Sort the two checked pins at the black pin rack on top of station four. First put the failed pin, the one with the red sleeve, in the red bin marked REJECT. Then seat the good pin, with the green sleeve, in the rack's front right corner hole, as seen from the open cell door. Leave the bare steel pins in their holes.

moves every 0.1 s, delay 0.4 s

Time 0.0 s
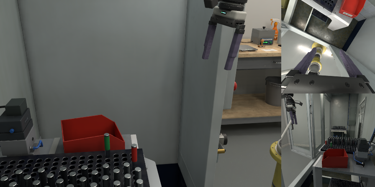C523 R555553425486599504454490588080e631514441

hold
R494504496498499502500
R486510490496499505460
R476518484493498508500
R466524477490496512500
R461527474488495514500
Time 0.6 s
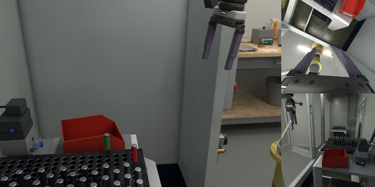C523 R555554425486599504454490588080e631514441

R460528473488496514500
R460528472488496514500
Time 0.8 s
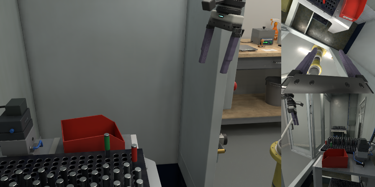C523 R551556422481598500453491588069e630514441

R460527472487495515500
R461526473487495515500
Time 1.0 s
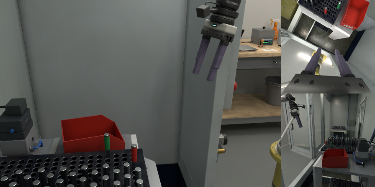C523 R543562417472596491451493587041e630515441

R462526473488496514500
R468522478490497512500
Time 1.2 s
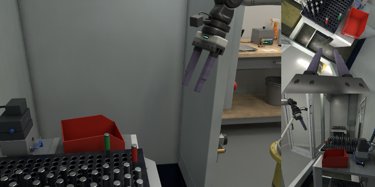C523 R534569411463591482449496586040e628515440

R477515485493497509500
R486508492496498506500
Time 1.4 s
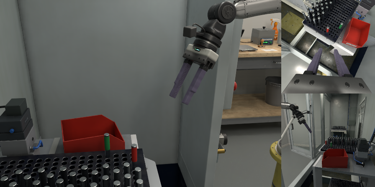C523 R525574405454584472446498584040e625516440

hold
R499501499
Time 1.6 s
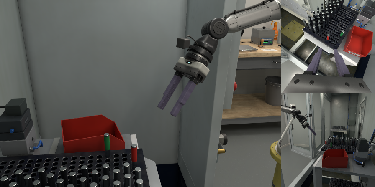C523 R517580399447577464444500583040e621518439

hold
hold
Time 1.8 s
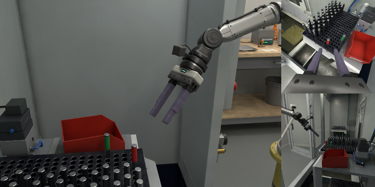C523 R513583397443572460442500582040e617519438

R497504497
R491510493
